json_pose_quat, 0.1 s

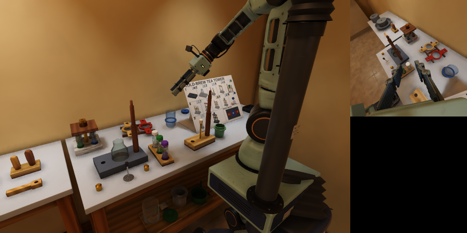R 443 56 1040, 32 62 -72, 89 -45 1, 43. Base. Camera -260 537 1278, 76 -51 -40, -56 -83 -1
{"arm": {"position": [0.443, 0.056, 1.040], "rotation": [0.195, -0.789, -0.485, -0.322], "gripper": 0.043}, "base": [0.000, 0.000, 0.000]}

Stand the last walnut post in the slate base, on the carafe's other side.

{"arm": {"position": [0.434, 0.001, 1.043], "rotation": [0.193, -0.792, -0.482, -0.323], "gripper": 0.042}}
